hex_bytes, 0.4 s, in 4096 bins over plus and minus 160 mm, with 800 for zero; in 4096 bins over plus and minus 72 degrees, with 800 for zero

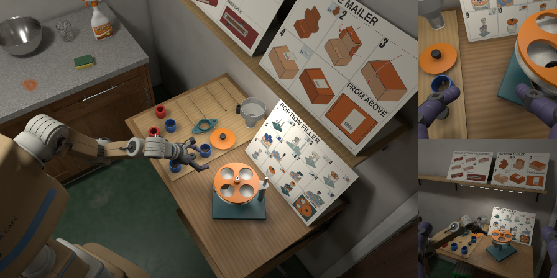R -380 685 181, 61 7 79, 79 -1 -61, 126, tips 0 -74 146, 0 74 147. L -27 1104 680, 64 72 27, 39 -1 -92, 65, tips 0 41 146, 0 -41 147. Base. Camera 1289, 0 82 57, 100 0 0

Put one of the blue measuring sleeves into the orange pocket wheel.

7FF8027FC8008008000008008008008008008007AE479A568667B879179F800800800800800800800800800
